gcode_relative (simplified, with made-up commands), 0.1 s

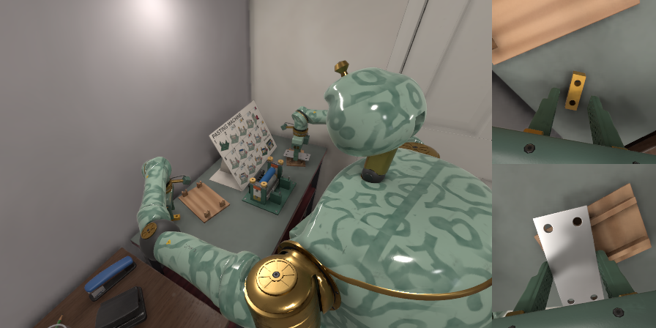R 563 -417 847, 1 0 -100, 45 -90 0, 54. L 651 226 842, 0 0 -100, -86 51 0, 37. Base. Camera 4 371 1514, 62 -50 -61, -65 -76 -3

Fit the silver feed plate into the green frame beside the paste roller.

T1 G91 G1 X-0.7 Y0.9 Z20.5 A0.0 B0.0 C1.0 S46.3
